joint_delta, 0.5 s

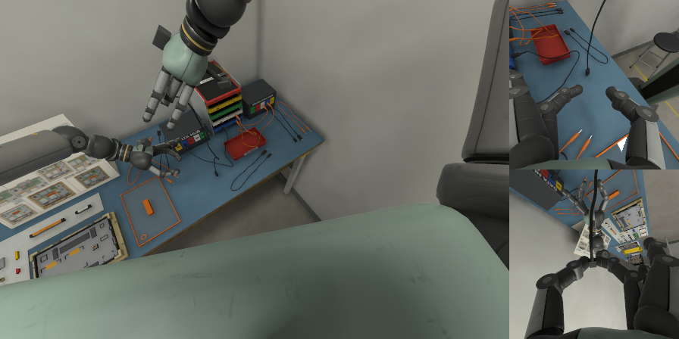R joints 125 23 -110 108 -29 20 20, 504 123 468, 9 66 -75, -99 13 -1, 5, tips 0 -15 143, 23 77 145, 0 8 143, -23 78 145. L joints 77 56 -108 82 -37 47 119, 517 214 157, -9 -81 -58, -99 12 0, 34, tips 0 27 145, 23 -101 131, 0 -25 147, -23 -103 129. Torso joints 888. Base. Camera 120 -10 756, 47 -9 -88, -19 -98 0

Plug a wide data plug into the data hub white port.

R517501516488486526509495t500532481i500500500m500453456r500500499 L477485516512516471517499t500500500i500497497m500500500r500500500 B500500500
